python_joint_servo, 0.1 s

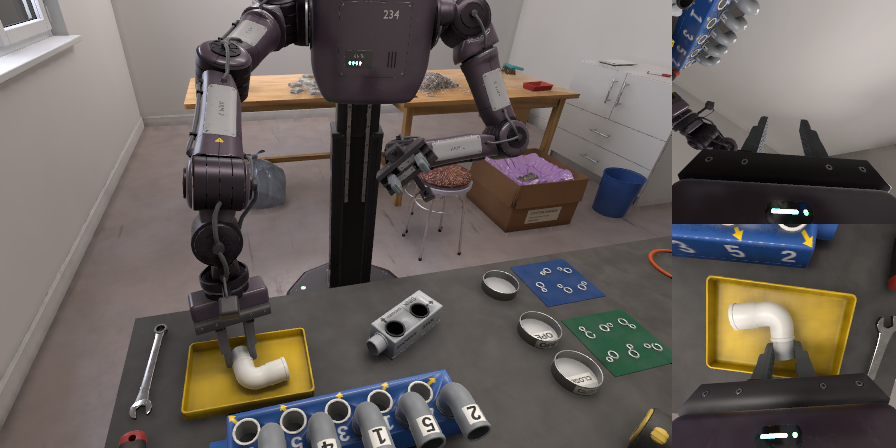R joints 79 19 -104 29 -60 11 85, 688 -269 24, 19 7 -98, 35 -94 0, 27. L joints 24 27 -79 112 69 -14 146, 522 16 253, 96 -16 22, -4 73 69, 45. Torso joints 744. Camera 1102 -152 543, -83 6 -55, 6 100 2
right.servo_j([1.385, 0.329, -1.821, 0.513, -1.053, 0.200, 1.485])
right.gripper.move(0.027)
left.servo_j([0.420, 0.466, -1.374, 1.946, 1.200, -0.236, 2.541])
left.gripper.move(0.045)
torso.move(0.744)

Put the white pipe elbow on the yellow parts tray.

right.servo_j([1.385, 0.340, -1.814, 0.536, -1.055, 0.187, 1.492])
right.gripper.move(0.000)
